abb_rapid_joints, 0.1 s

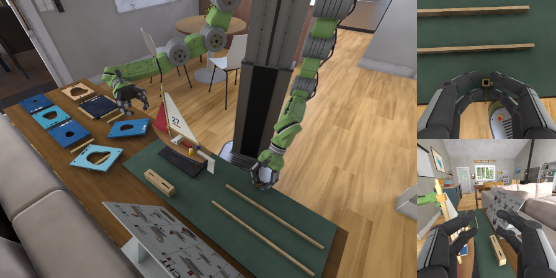R joints 49 17 46 20 139 -142 47, 537 -365 1027, 48 88 -7, 88 -48 -1, 36, tips 18 -26 146, 18 26 146, -18 26 147, -18 -25 147. L joints -4 -14 18 92 31 -84 98, 496 141 762, 41 -14 -90, -32 -95 0, 13, tips 19 14 146, 18 -16 146, -18 -15 146, -18 15 146. Torso joints 739. Base. Camera 991 135 1452, -65 -30 -70, -41 91 -1
T_ROB_R: MoveAbsJ [49.0,16.7,45.9,20.4,138.5,-141.7,46.9], vmax, fine, tool0;
T_ROB_R: g_MoveTo 35.9;
T_ROB_R: Set_thumb [18.5,-26.0,146.4];
T_ROB_R: Set_index [18.4,25.9,146.4];
T_ROB_R: Set_middle [-18.4,25.9,146.5];
T_ROB_R: Set_ring [-18.4,-25.5,146.8];
T_ROB_L: MoveAbsJ [-3.9,-14.2,17.9,91.7,30.9,-83.7,98.5], vmax, fine, tool0;
T_ROB_L: g_MoveTo 13.3;
T_ROB_L: Set_thumb [18.6,13.6,146.4];
T_ROB_L: Set_index [18.4,-15.6,146.2];
T_ROB_L: Set_middle [-18.4,-15.1,146.2];
T_ROB_L: Set_ring [-18.4,14.9,146.2];
Set_torso [738.8];
Set_base [0.0,0.0,0.0];

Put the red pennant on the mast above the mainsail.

T_ROB_R: g_MoveTo 35.5;
T_ROB_R: Set_thumb [18.5,-25.3,146.4];
T_ROB_R: Set_index [18.4,26.7,146.4];
T_ROB_R: Set_middle [-18.4,25.8,146.6];
T_ROB_R: Set_ring [-18.4,-25.1,146.2];
T_ROB_L: MoveAbsJ [-3.8,-14.0,17.4,91.1,30.5,-82.7,98.0], vmax, fine, tool0;
T_ROB_L: g_MoveTo 2.8;
T_ROB_L: Set_thumb [18.6,7.2,143.9];
T_ROB_L: Set_index [18.4,-6.6,143.2];
T_ROB_L: Set_middle [-18.4,-6.1,143.2];
T_ROB_L: Set_ring [-18.4,6.0,143.2];
Set_base [-0.1,0.3,0.0];
